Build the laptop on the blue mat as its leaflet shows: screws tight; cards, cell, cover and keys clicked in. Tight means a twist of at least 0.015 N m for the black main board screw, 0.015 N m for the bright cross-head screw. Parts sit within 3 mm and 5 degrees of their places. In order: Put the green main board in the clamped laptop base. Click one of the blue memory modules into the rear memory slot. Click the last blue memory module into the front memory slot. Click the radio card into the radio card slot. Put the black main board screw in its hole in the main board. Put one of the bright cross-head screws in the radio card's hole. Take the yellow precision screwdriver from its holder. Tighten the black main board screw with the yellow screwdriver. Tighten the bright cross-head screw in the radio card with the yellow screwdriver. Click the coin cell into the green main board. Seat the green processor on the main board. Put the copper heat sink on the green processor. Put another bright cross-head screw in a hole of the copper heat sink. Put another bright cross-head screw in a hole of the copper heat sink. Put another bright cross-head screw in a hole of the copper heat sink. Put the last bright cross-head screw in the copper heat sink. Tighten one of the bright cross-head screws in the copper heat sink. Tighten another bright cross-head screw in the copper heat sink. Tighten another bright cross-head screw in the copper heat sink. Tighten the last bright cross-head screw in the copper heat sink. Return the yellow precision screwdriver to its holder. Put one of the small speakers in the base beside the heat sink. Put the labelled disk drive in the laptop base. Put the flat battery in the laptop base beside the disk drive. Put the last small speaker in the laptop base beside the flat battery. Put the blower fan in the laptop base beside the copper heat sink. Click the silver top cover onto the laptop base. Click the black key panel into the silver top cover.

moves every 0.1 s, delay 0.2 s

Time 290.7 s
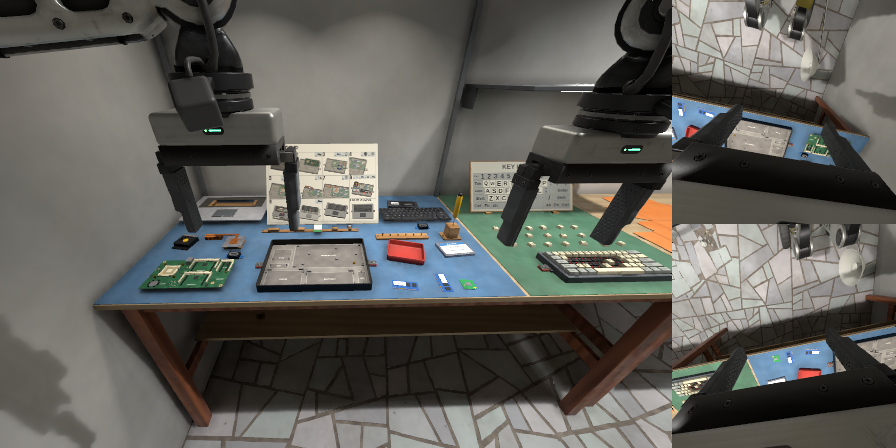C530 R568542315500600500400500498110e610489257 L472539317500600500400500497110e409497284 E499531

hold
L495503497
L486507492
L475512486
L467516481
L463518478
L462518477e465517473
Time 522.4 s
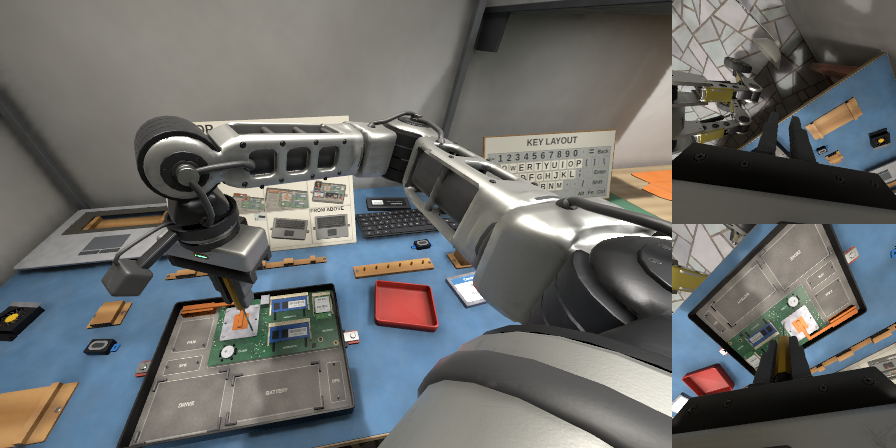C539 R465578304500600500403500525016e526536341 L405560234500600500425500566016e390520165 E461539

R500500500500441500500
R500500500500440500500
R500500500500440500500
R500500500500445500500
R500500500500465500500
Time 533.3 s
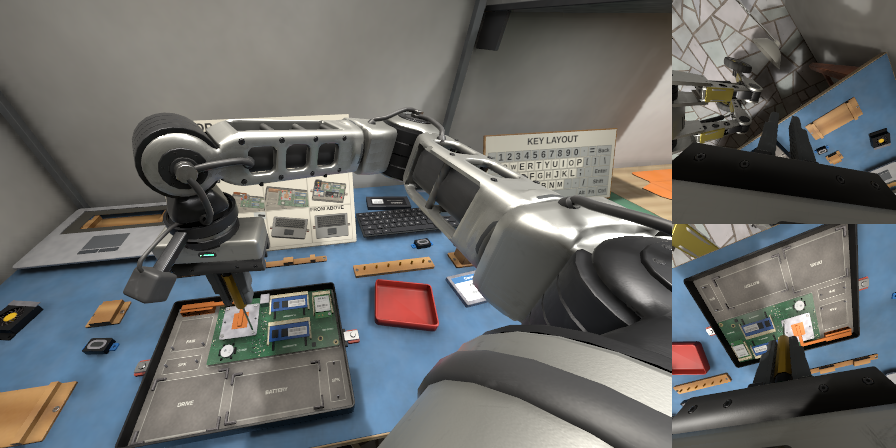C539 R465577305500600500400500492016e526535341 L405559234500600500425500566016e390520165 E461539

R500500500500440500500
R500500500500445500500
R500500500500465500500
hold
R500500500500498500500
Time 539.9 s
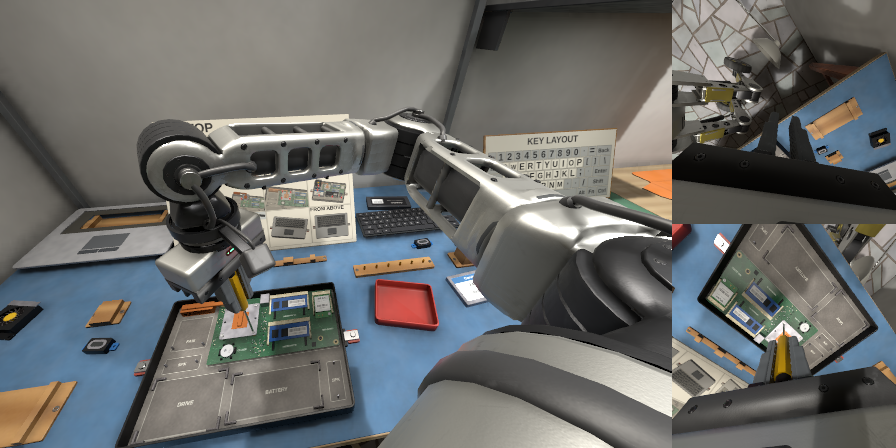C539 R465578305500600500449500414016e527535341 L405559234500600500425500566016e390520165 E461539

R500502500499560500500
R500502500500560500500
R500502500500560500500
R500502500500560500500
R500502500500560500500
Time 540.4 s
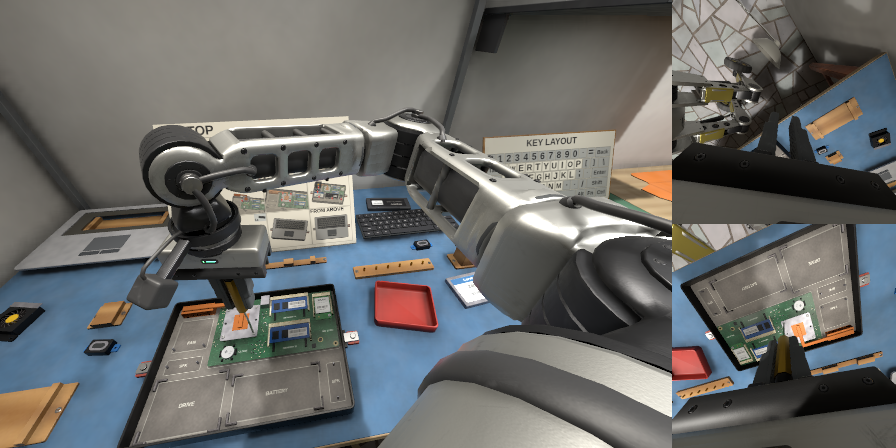C539 R465579305500600500400500508016e527535341 L405560234500600500425500566016e390520165 E461539

R500502500500560500500
R500501500500560500500e501496501
R500501500500560500500
R500501500500560500500
R500501500500560500500
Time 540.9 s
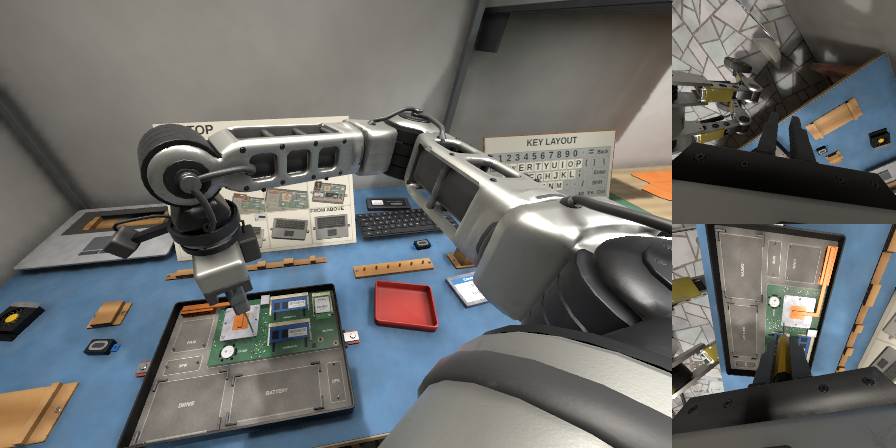C539 R465579305500600500463500593016e527533341 L405559234500600500425500566016e390520165 E461539

R500501500500560500500
R500501500500560500500
R500501500500560500500
R500501500500560500500
R500501500500559500500
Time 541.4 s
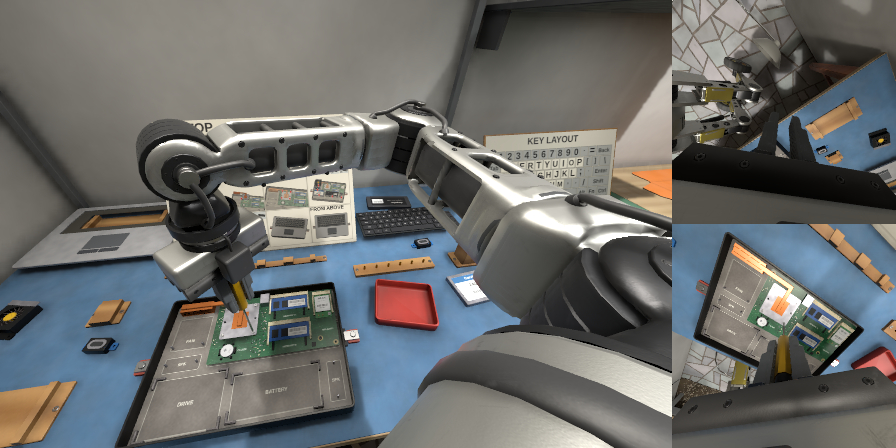C539 R465578304500600500568500573016e527532341 L405559234500600500425500566016e390520165 E461539

R500501500500559500500
R500501500500556500500
R500498500500536499500
R500495501500509499500
R500495500500477500500
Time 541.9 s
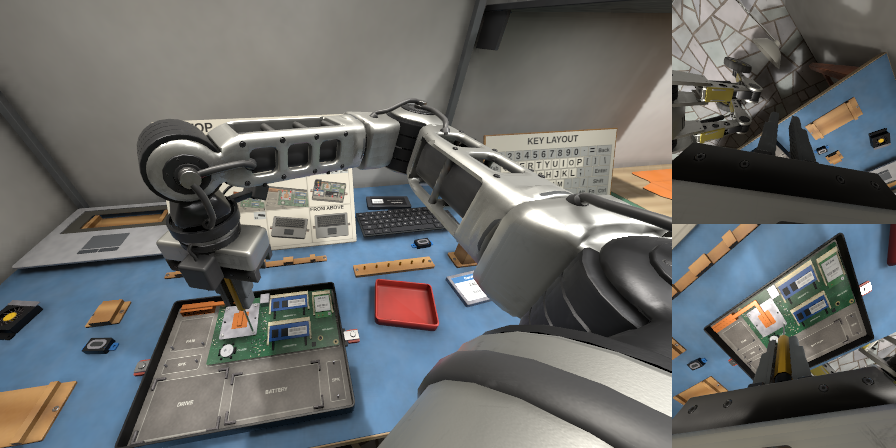C539 R465578304500600500596500474016e527532341 L405559234500600500425500566016e390520165 E461539

R500498500500453500500
R500500500500442500500e500498500
R500500500500441500500
R500500500500441501500
R500500500500440501500
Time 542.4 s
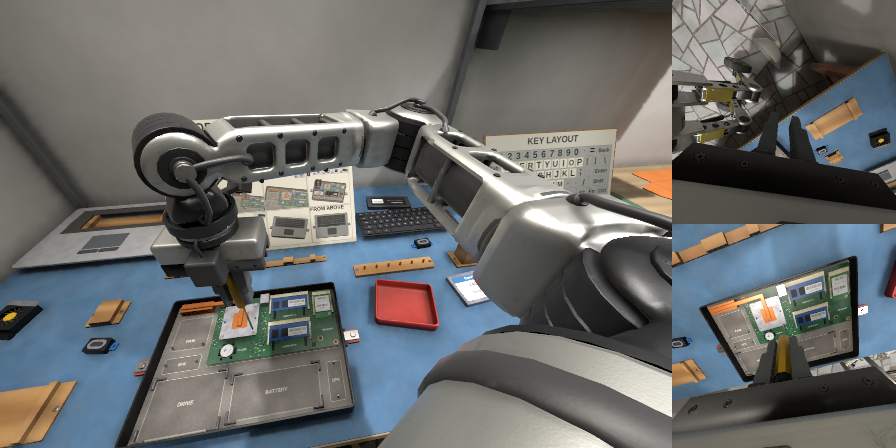C539 R465577304501600500598499520016e527531341 L405559234500600500425500566016e390520165 E461539

R500500500500440500500
R500500500500440500500
R500500500500440500500
R500500500500440500500
R500500500500440500500
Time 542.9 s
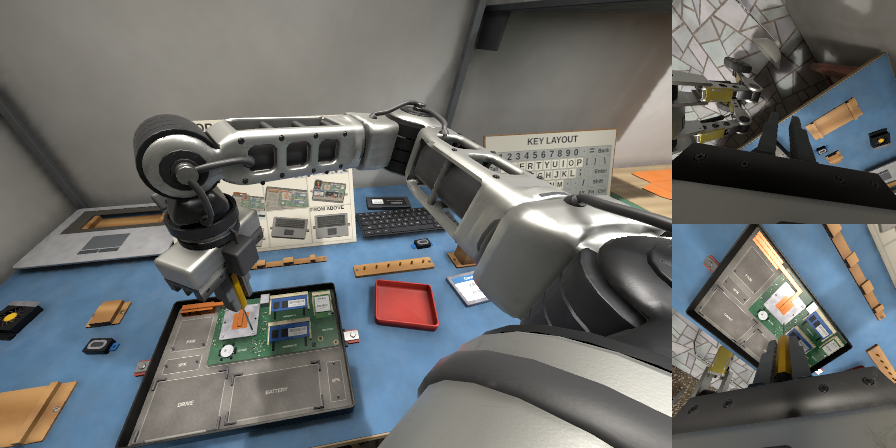C539 R465577304500600500524500597016e527533341 L405559234500600500425500566016e390520165 E461539

R500500500500441500500
R500500500500441500500
R500500500500440500500e500498500
R500500500500440500500
R500499500500440500500
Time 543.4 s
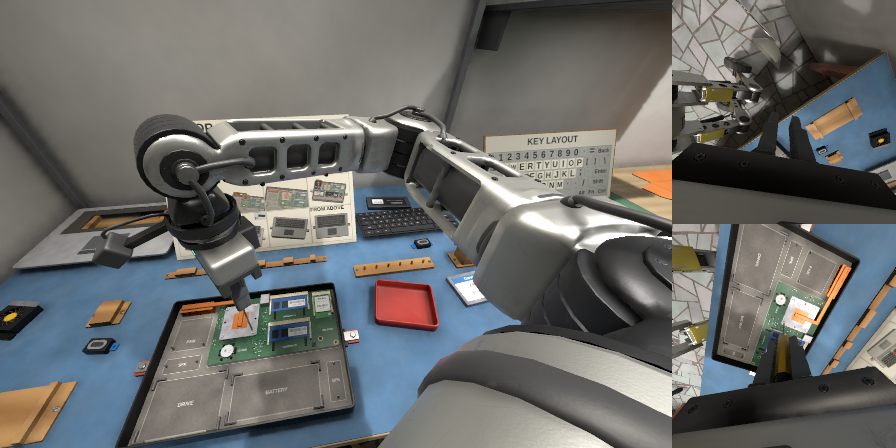C539 R465577304500600500424500565016e526534341 L405559234500600500425500566016e390520165 E461539

R500500500500440500500
R500500500500440500500
R500500500500440500500
R500500500500445500500
R500500500500465500500
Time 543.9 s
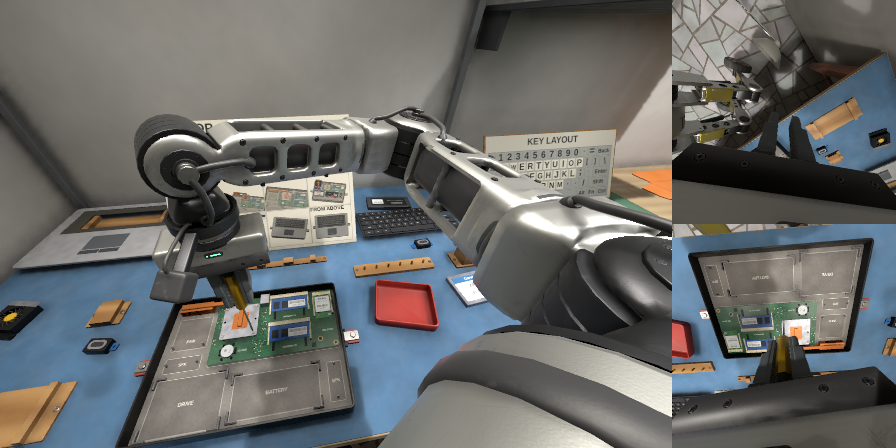C539 R465577304500600500405500469016e527534341 L405559234500600500425500566016e390520165 E461539

hold
R500500500500498500500
hold
hold
R500504500
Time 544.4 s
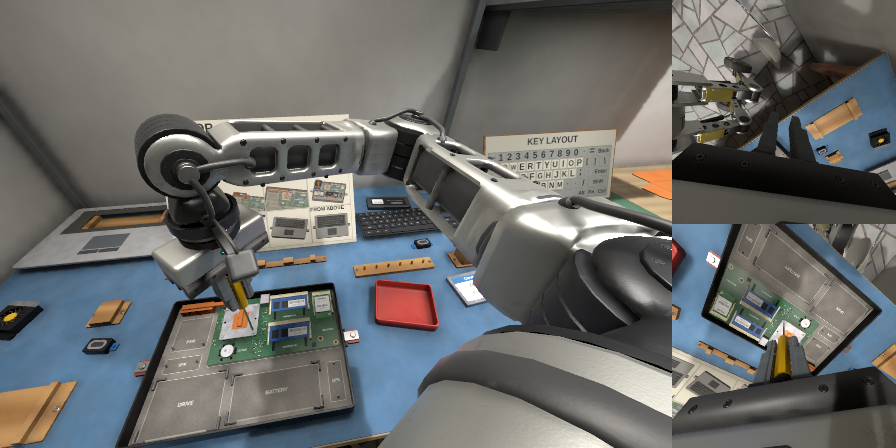C539 R465577305500600500443500418016e526535341 L405559234500600500425500566016e390520165 E461539

R500507500500504500500
R500506500500525500500
R500503500500547500500
R500503500500558500500
R500503500500560500500e500498500
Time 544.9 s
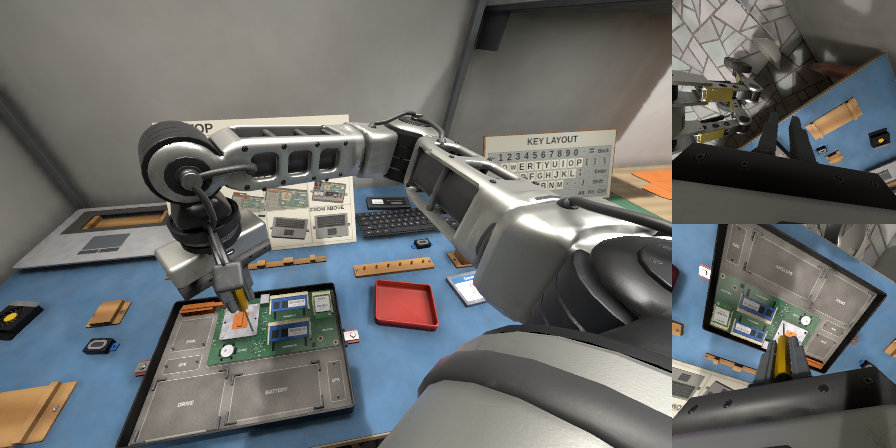C539 R465579305499600500431500428016e527536341 L405559234500600500425500566016e390520165 E461539

R500503500500560500500
R500503500500560500500
R500503500499561500500
R500503500500561500500
R500503500500560500500
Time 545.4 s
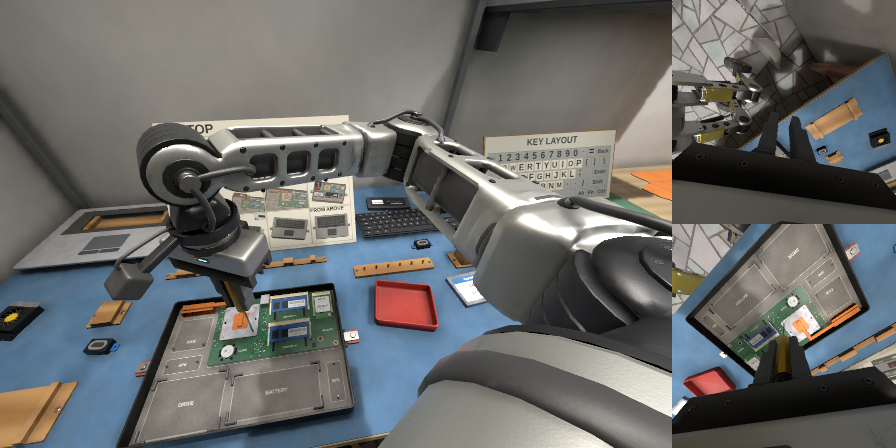C539 R465579305500600501408500539016e526535341 L405560234500600500425500566016e390520165 E461539

R500503500500560500500
R500503500500561500500e502498501
R500503500500561500500
R500503500500560500500
R500503500500560500500
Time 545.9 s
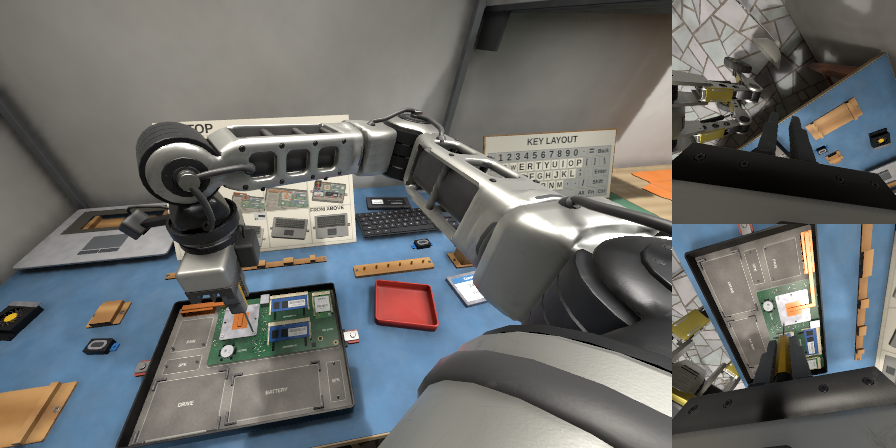C539 R465579305500600500495500600016e526535341 L405559234500600500425500566016e390520165 E461539

R500503500500561500500
R500503500500561500500
R500503500500560500500
R500503500500560500500
R500503501500561500500
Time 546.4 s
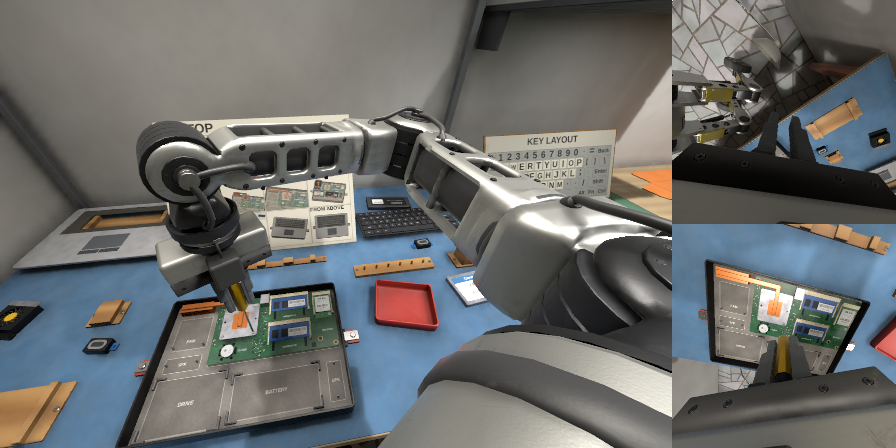C539 R465579304500600500588500548016e526534341 L405559234500600500425500566016e390520165 E461539

R500502501500557500500
R500499500500536500500
R500495500500513500500
hold
hold
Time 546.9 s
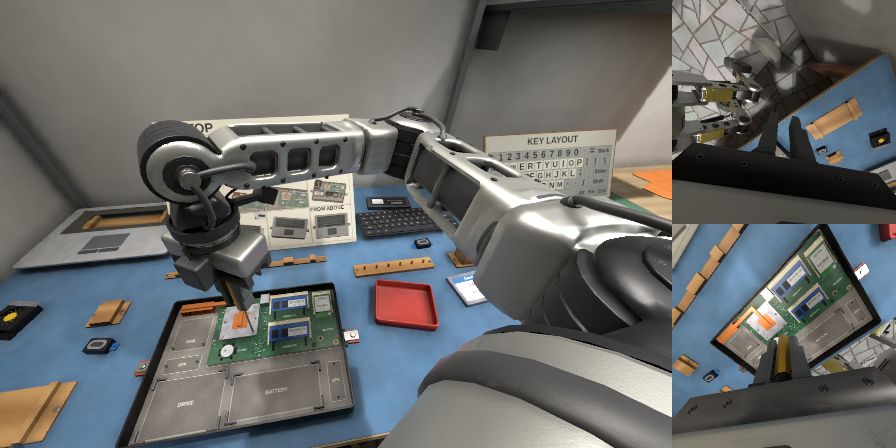C539 R465578304500600500593500463016e527534341 L405559234500600500425500566016e390520165 E461539

hold
R499496501500489500500
R498492502500477500500
R496494503500463500500
R495498504500452500500e496497499
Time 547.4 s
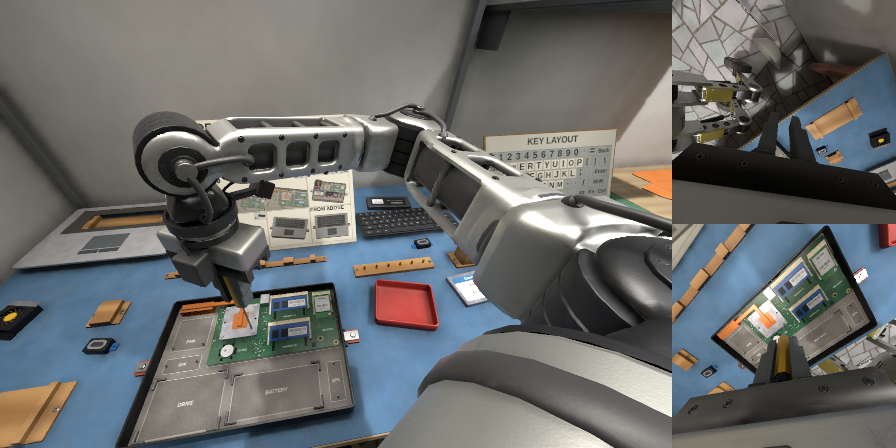C539 R465576305500600500597500474016e526533341 L405559234500600500425500566016e390520165 E461539

R494500504500446500500
R494500505500445500500
R495500505501445501500
R494500505500445501500
R494500504500445500500
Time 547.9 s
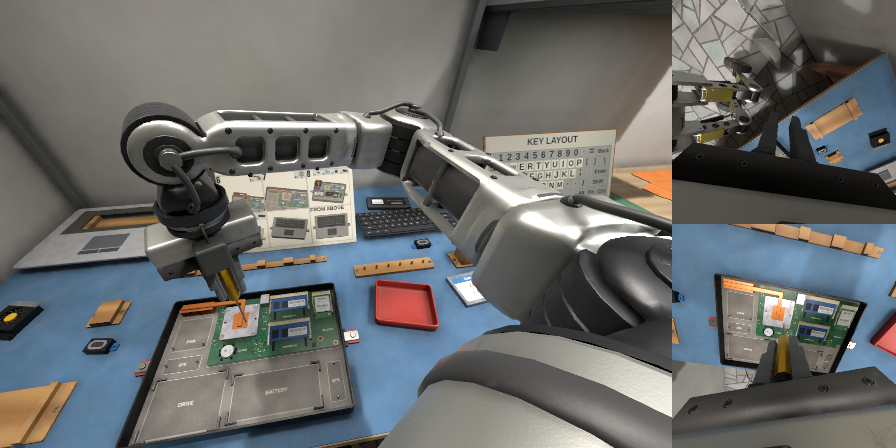C539 R462575307500600500579500561016e525533340 L405559234500600500425500566016e390520165 E461539

R494499504500445500500
R495499504500445500500
R495500504500445500500
R494500505500445501500
R494500505500445501500
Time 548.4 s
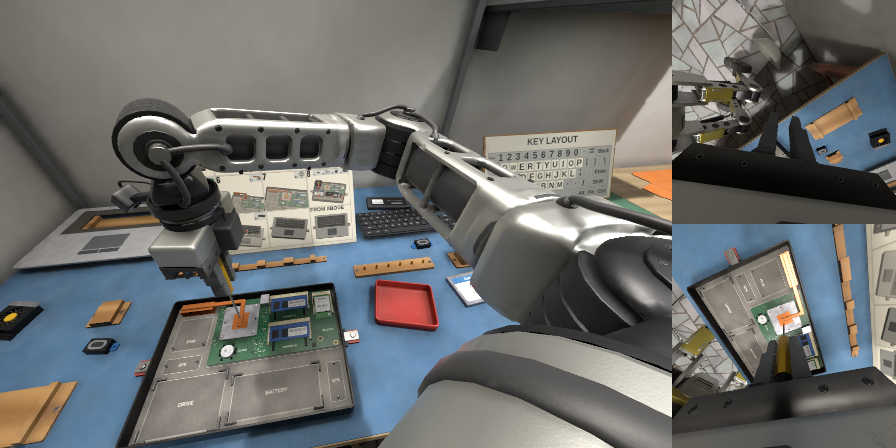C539 R459575309500600500488500599016e523534340 L405559234500600500425500566016e390520165 E461539

R494500504500445500500
R494500504501444500500
R494499504501444500500
R495499505500445500500
R495500505500445500500
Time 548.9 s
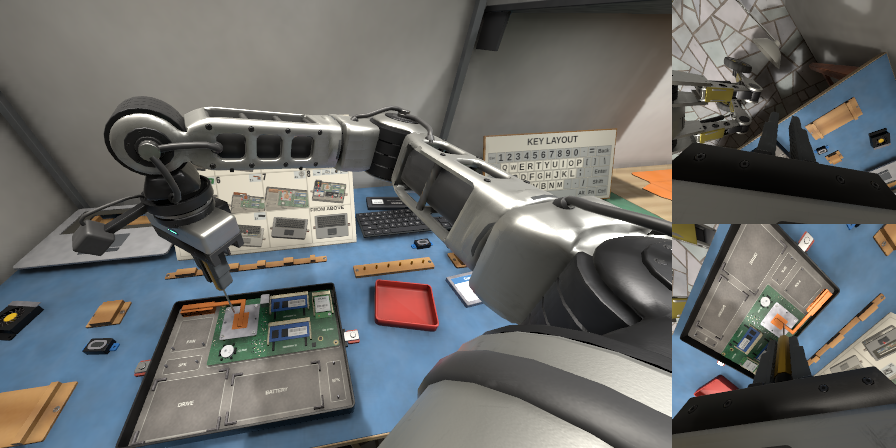C539 R456575312500600500408500540016e521534340 L405559234500600500425500566016e390520165 E461539

R494500504500445500500
R494500504500445500500
R494499504500446500500
R495500504500452500500
R496500503500459500500
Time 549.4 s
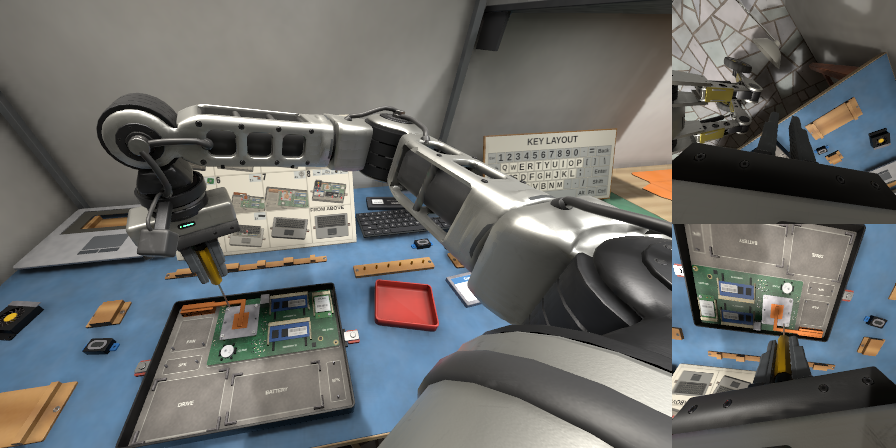C539 R453575314500600500413500451016e519534339 L405559234500600500425500566016e390520165 E461539

R497502502500471500500
R498503501500482500500
R499503501500491500500
hold
hold
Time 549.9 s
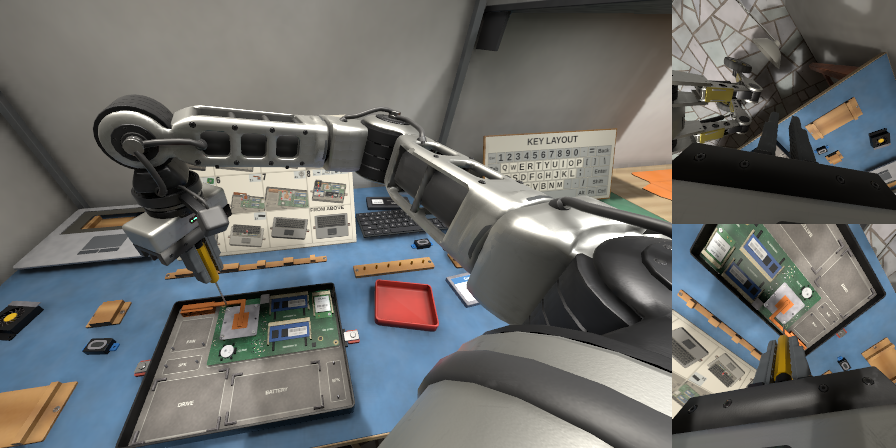C539 R451576315500600500463500407016e518534339 L405559234500600500425500566016e390520165 E461539

hold
R501502499
R501505499
R500507500
R500506500500504500500
R500503500500524500500
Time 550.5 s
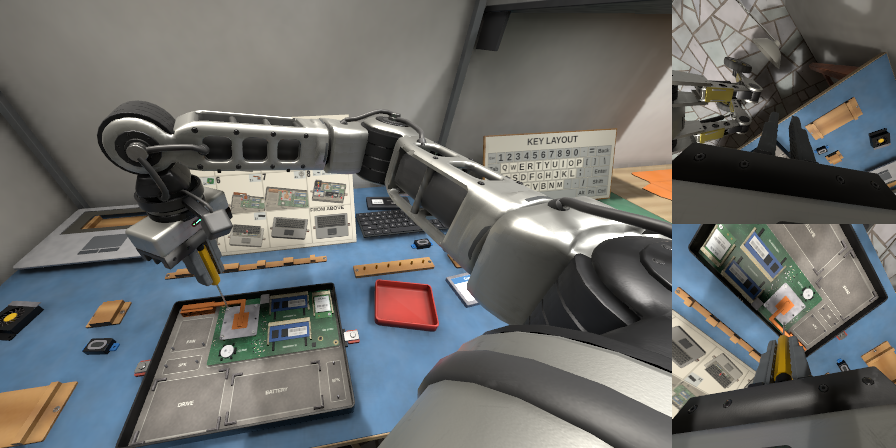C539 R451577315500600500464500407016e518535339 L405559234500600500425500566016e390520165 E461539

R500503500500547500500
R500503500500558500500
R500503500500560500500
R500503500500560500500
R500503500500560500500
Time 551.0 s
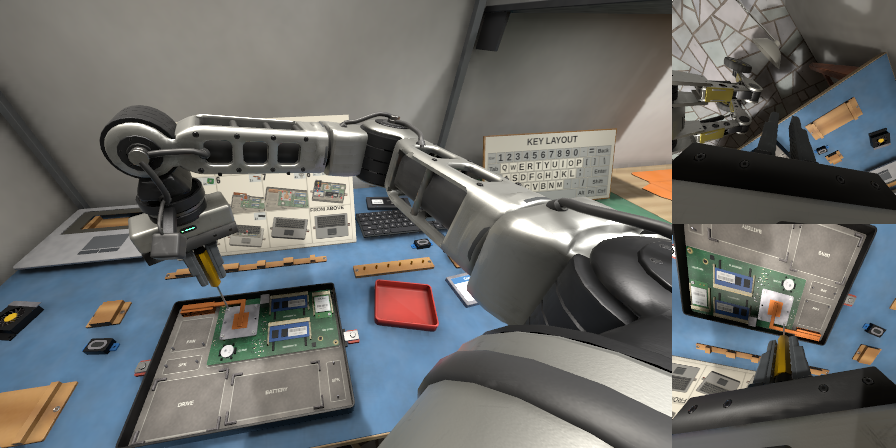C539 R451578315500600500413500451016e518536339 L405559234500600500425500566016e390520165 E461539

R500503500500561500500e500499500
R500503500501561500500
R500503501501560500500
R500503501500560500500
R500503501500561500500
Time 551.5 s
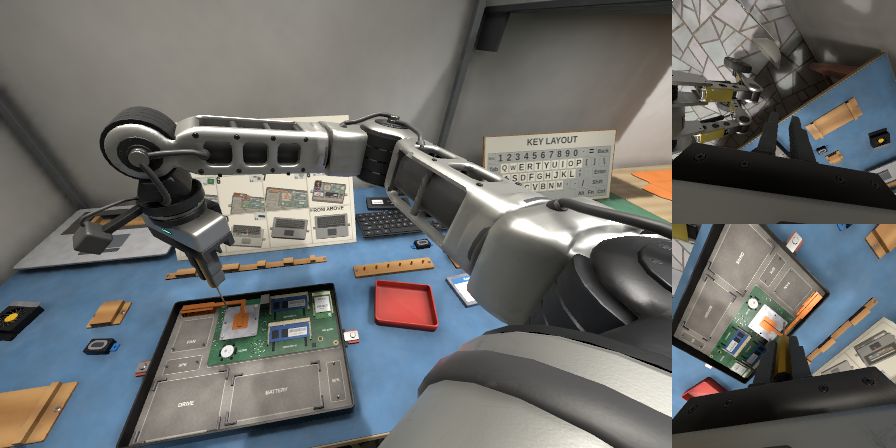C539 R451578315500600500418500557016e518536339 L405559234500600500425500566016e390520165 E461539

R500503501501561500500
R500503501501561500500
R500503501501560500500
R500503501501560499500
R500503501501561499500
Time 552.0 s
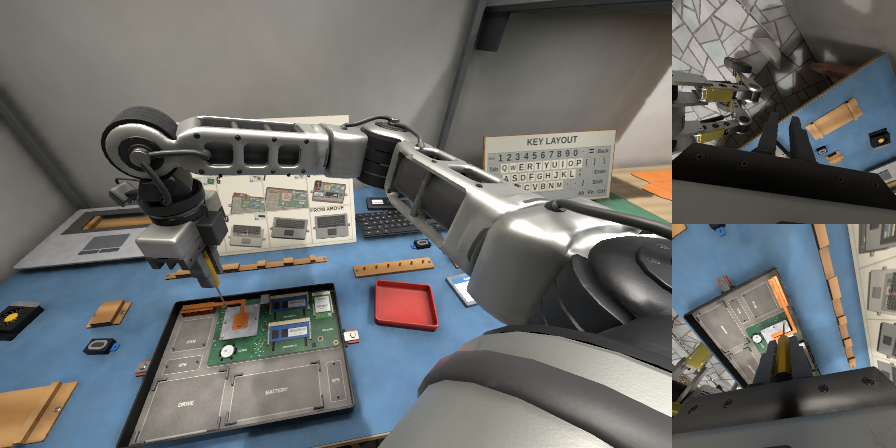C539 R451578315500600499516501599016e518537339 L405559234500600500425500566016e390520165 E461539

R501502501501561500500
R501502501500560500500e502493501
R500502501500560500500e501489501
R500501501501556499500
R500498501501535499500
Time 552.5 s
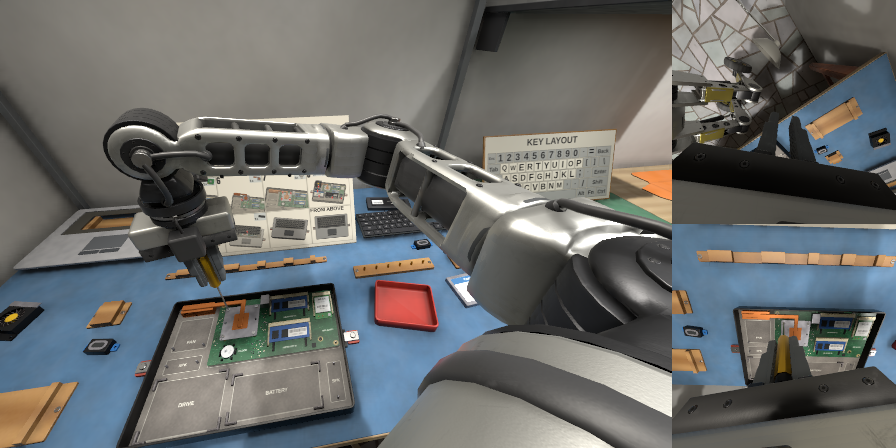C539 R451579315500600499596501529016e518537339 L405560234500600500425500566016e390520165 E461539

R501495501501509500500
R500495500500477500500
R500498500500453500500
R500500500500442500500
R500500500500441500500
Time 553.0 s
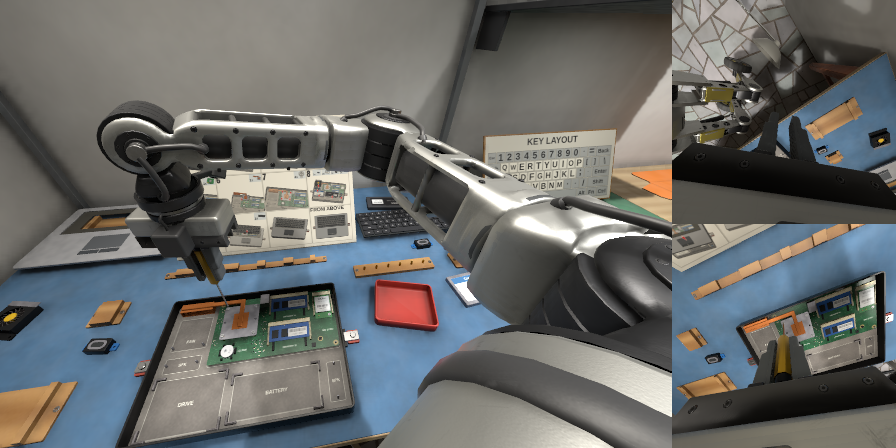C539 R451577315500600500599500512016e518534339 L405559234500600500425500566016e390520165 E461539

R500500500500441500500
R500500500500440500500
R500500500500440500500
R500500500500440500500
R500500500500440500500
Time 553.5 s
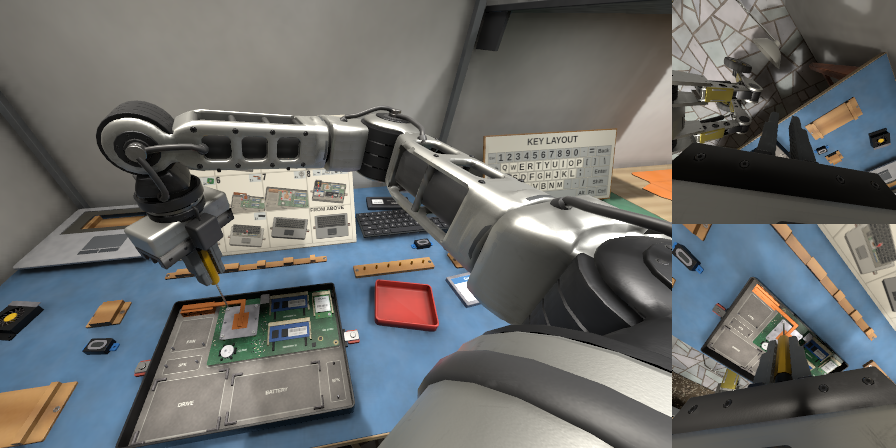C539 R451577315500600500533500594016e518534339 L405559234500600500425500566016e390520165 E461539

R500500500500441500500
R500500500500441500500
R500500500500440500500
R500500500500440500500
R500500500500440500500
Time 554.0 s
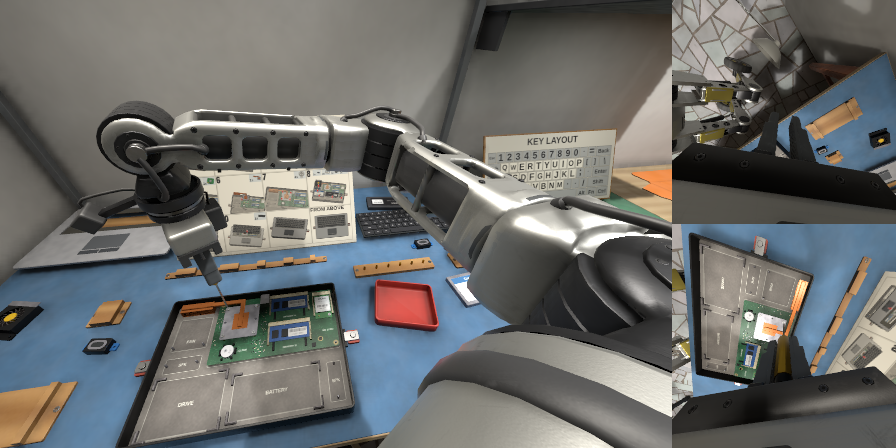C539 R451577315500600501430500571016e518534339 L405559234500600500425500566016e390520165 E461539

R500500500500440500500
R500500500500440500500
R500500500500440500500
R500500500500440499500
R500500500500441499500
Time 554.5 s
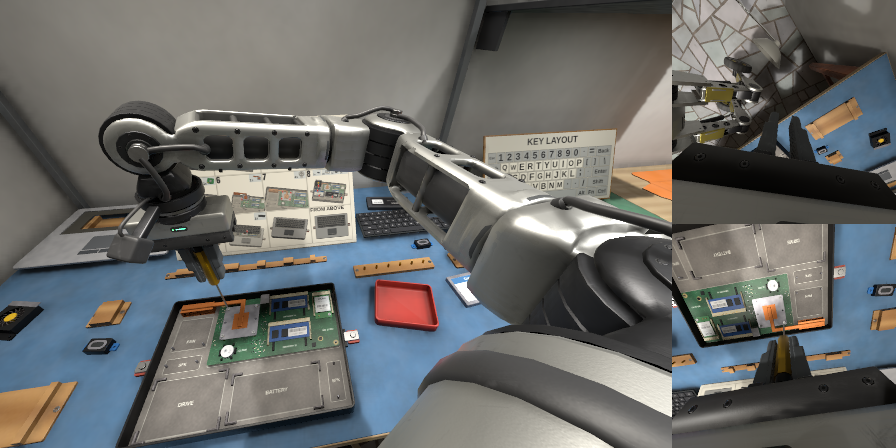C539 R451577315499600500405499468016e519534339 L405559234500600500425500566016e390520165 E461539

R500500499500445500500
R500500500500465500500
R500500500500487500500
hold
hold
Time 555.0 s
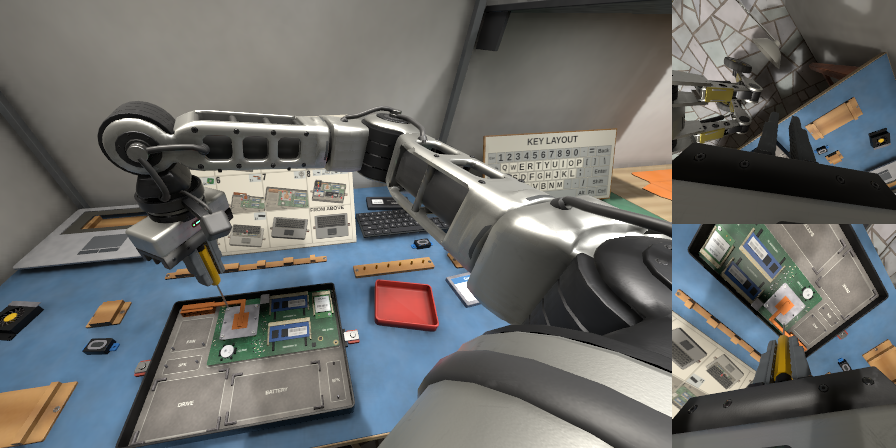C539 R451577315500600500464500407016e518534339 L405559234500600500425500566016e390520165 E461539

R500503500
R499506500500504500500
R499505500500525500500
R500503500500547500500
R500503500500557500500
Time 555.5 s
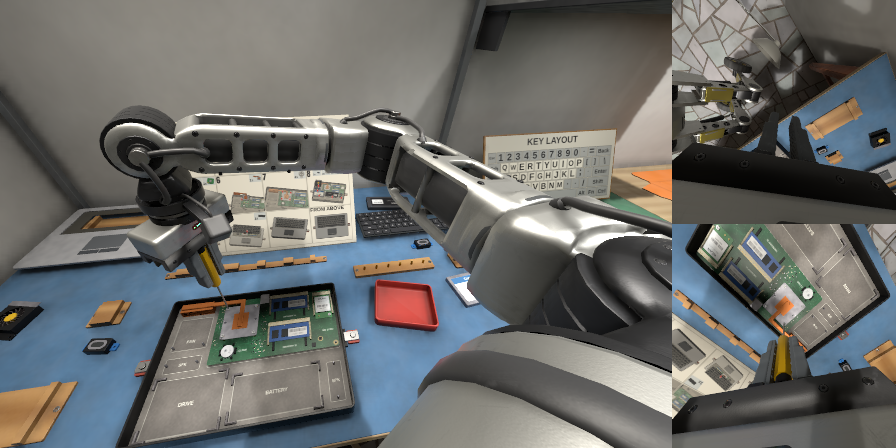C539 R451578315500600500462500408016e518535339 L405559234500600500425500566016e390520165 E461539

R500503500500560500500
R500503501500561500500
R500503501500560500500
R500503501500560500500
R500503500501561500500e500499500
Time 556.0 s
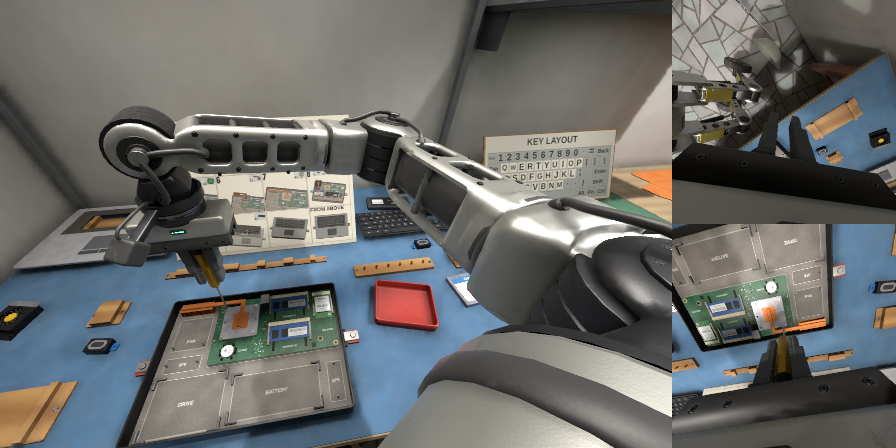C539 R451578315500600500402500482016e518535339 L405559234500600500425500566016e390520165 E461539

R500502500501561500500
R500502501500560500500
R500502501500560500500
R500502501500561500500
R500502501501561500500
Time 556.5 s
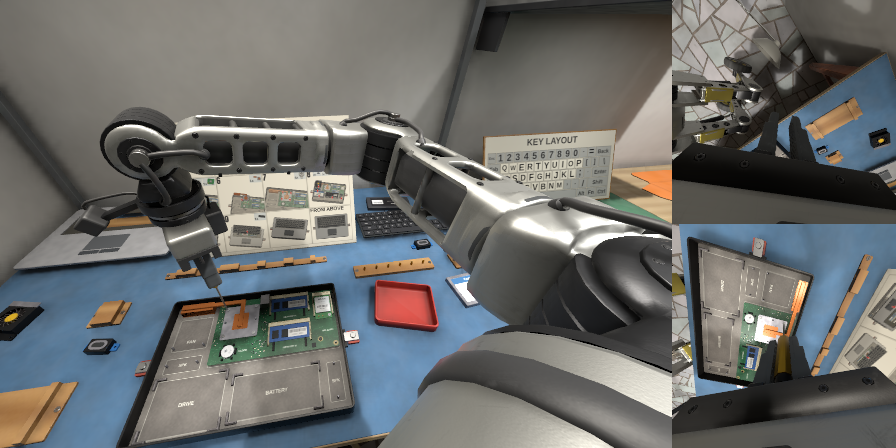C539 R451578315500600499450500587016e518535339 L405560234500600500425500566016e390520165 E461539

R500502500501560500500
R500502500500560500500
R500502500500560500500
R500502500500561500500
R500502500500561500500
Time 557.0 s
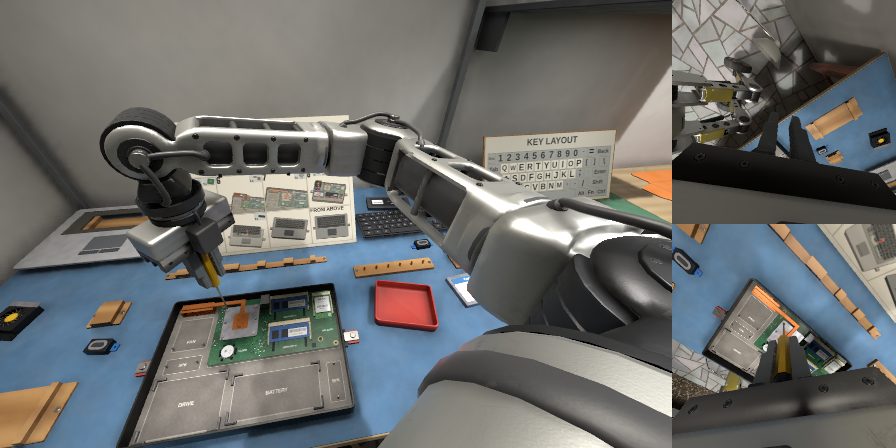C539 R451578315500600500547500588016e518536339 L405560234500600500425500566016e390520165 E461539

R500502500499560500500
R500502500499560500500e500500500
R500502500500560500500
R500502500500556500500
R500499500500536500500
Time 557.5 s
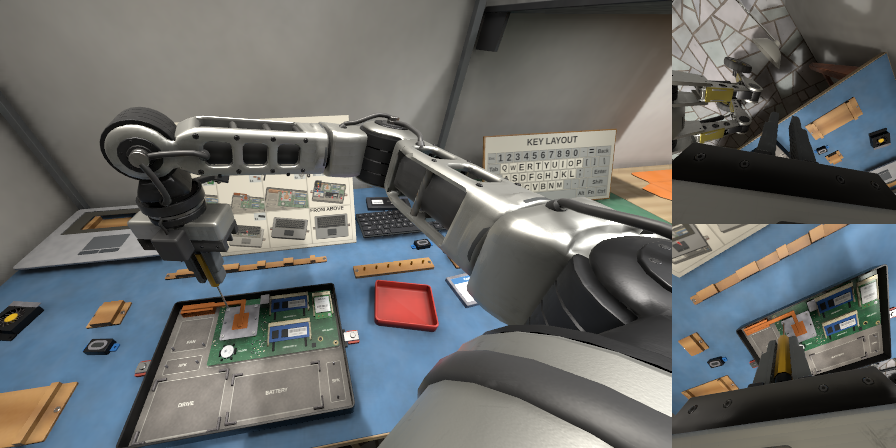C539 R451578315500600500599500485016e518536339 L405560234500600500425500566016e390520165 E461539

R500496500500510500500
R500496500500478500500
R500498500500453500500
R500500500500442500500
R500500500500441500500
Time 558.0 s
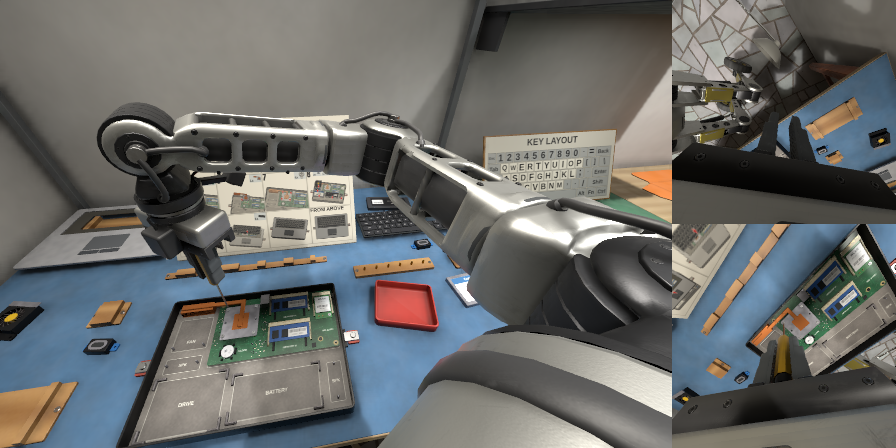C539 R451577315500600500595500468016e518536339 L405559234500600500425500566016e390520165 E461539

R500500500500441500500
R500500500500440500500
R500500500500440500500
R500499500500441500500
R500500500500441500500
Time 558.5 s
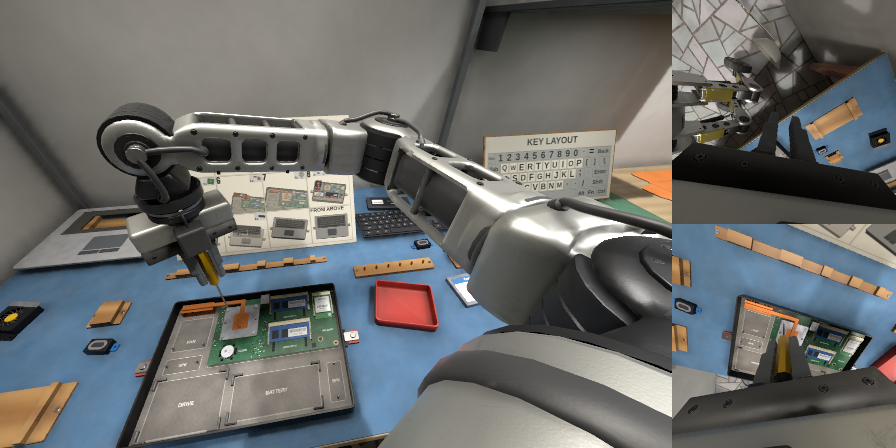C539 R451577315500600500570500571016e518535338 L405559234500600500425500566016e390520165 E461539

R500500500500440500500
R500500500500440500500
R500500500500440500500
R500500500500441500500
R500500500500441500500
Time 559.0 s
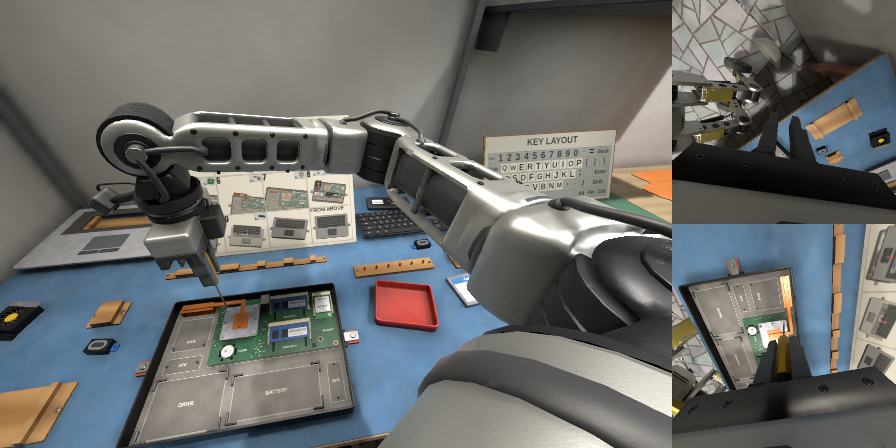C539 R451577315500600500467500594016e518535339 L405559234500600500425500566016e390520165 E461539

R500500500500440500500
R500500500500440500500
R500500500500440500500
R500500500500440500500
R500500500500441500500
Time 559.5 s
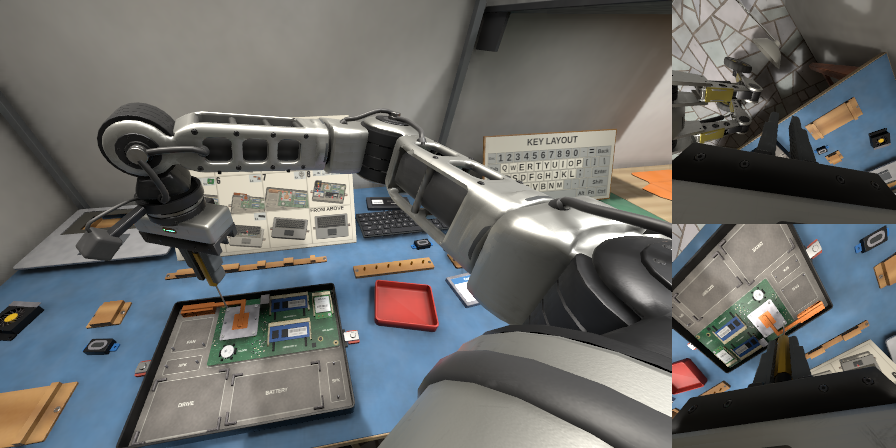C539 R451577315500600500401500512016e518535339 L405560234500600500425500566016e390520165 E461539

R500499500500441500500
R500499500500440500500
R500500500500444500500
R500500500500465500500
hold
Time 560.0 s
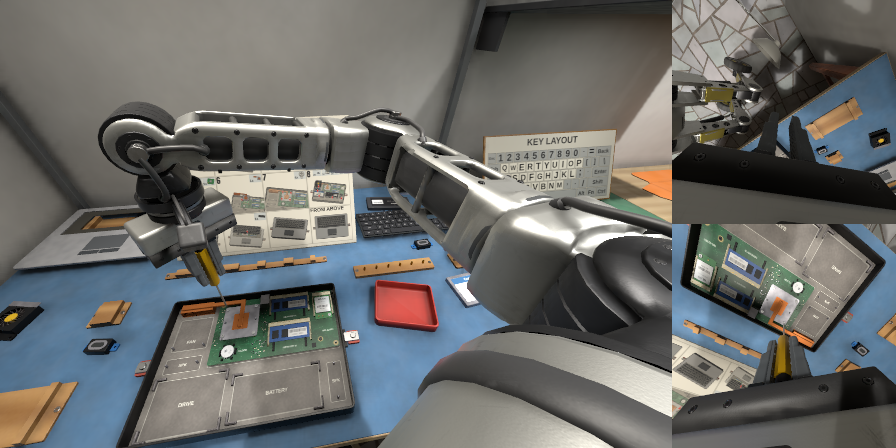C539 R451577315500600500437500422016e518535339 L405560234500600500425500566016e390520165 E461539

hold
R500500500500500500500
hold
R500501500
R500504500
R500506500500504500500
R500505500500524500500
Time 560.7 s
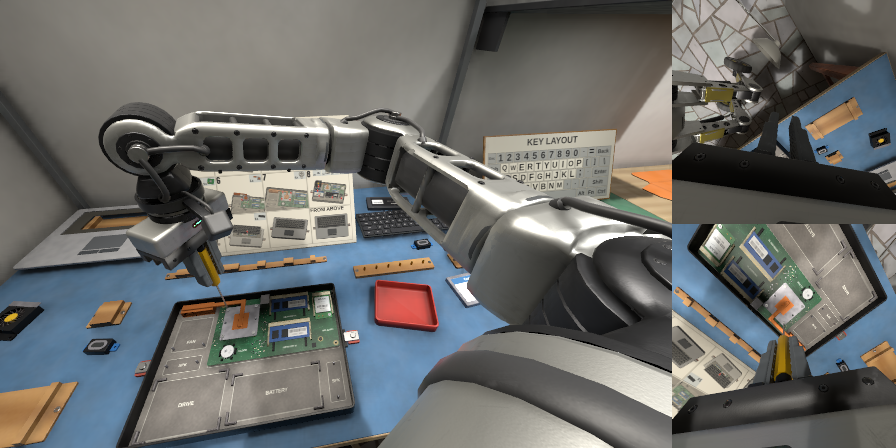C539 R451578315500600500464499407016e518535339 L405560234500600500425500566016e390520165 E461539

R500502500500547499500
R500502500500558499500
R500502500500560500500
R501502500500560500500
R500502500500560500500
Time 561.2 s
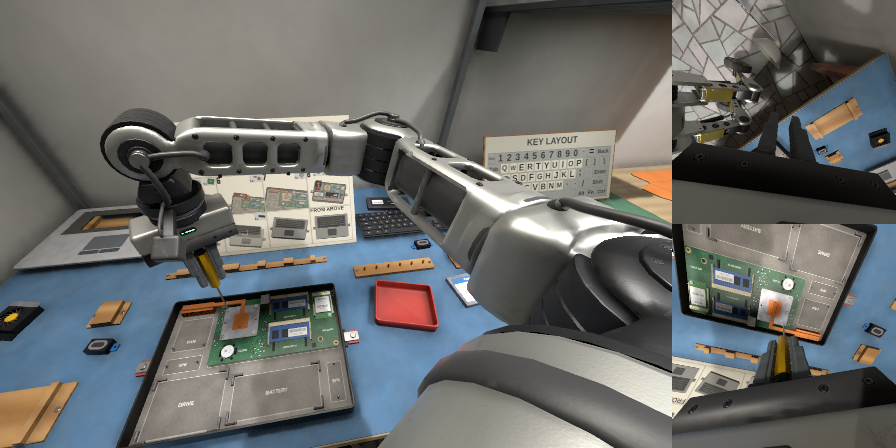C539 R451579315500600500413500451016e518535339 L405560234500600500425500566016e390520165 E461539

R500502500500560500500
R500502500500560500500
R500502500500560500500
R500502500500560500500
R500502500500560500500
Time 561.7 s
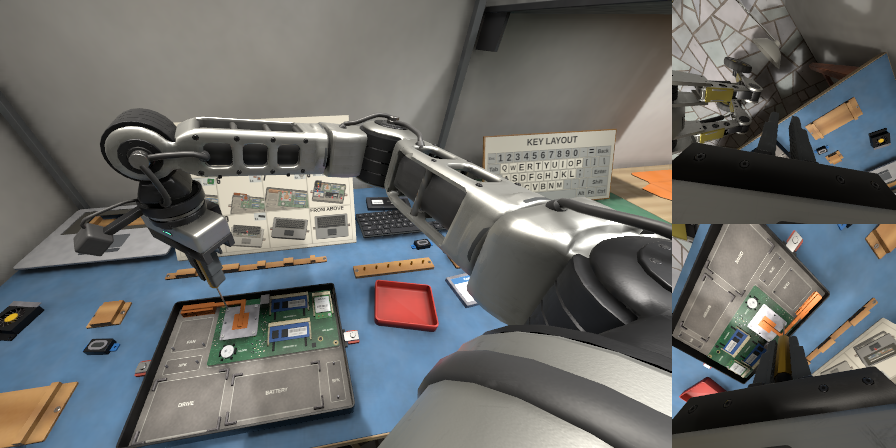C539 R451579315500600500418500557016e518536339 L405560234500600500425500566016e390520165 E461539

R500502500500561500500
R500502500500561500500
R500502500500560500500
R500502500500560500500
R500502500501560500500
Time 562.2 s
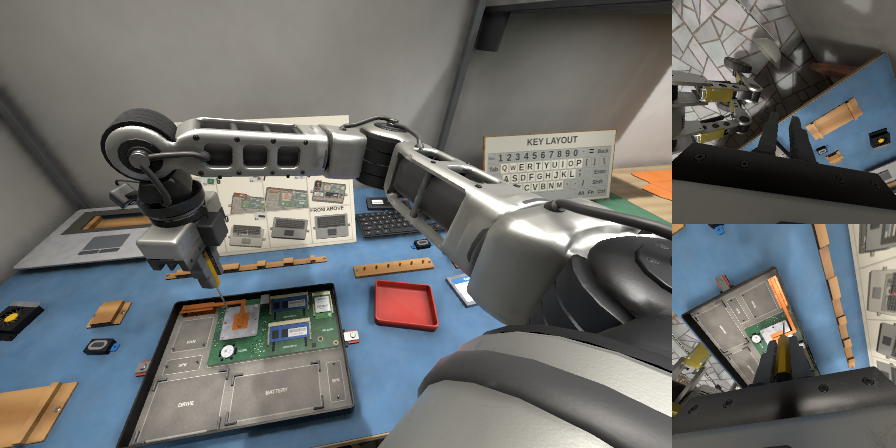C539 R451579315500600500515500599016e518537338 L405560234500600500425500566016e390520165 E461539

R500502500501560500500e499497500
R500502501500560500500
R500502501500561500500
R500502501500561500500
R500502501501560500500
